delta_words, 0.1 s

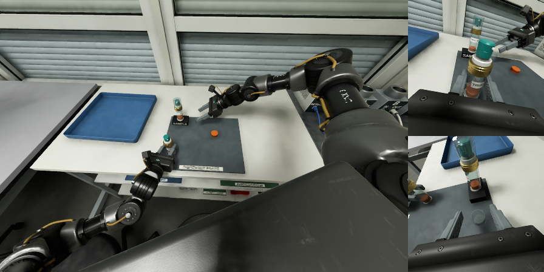R -20 510 534, -79 61 4, 5 0 100, 61. L -159 531 345, 23 21 95, 97 -1 -23, 36. Head -20 53. Camera 1391, 0 80 60, 100 0 0

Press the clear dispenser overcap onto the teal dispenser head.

R left 4 down 12 ccw 4 tipleft 2 L down 1 tipaway 0 close 35 E501500
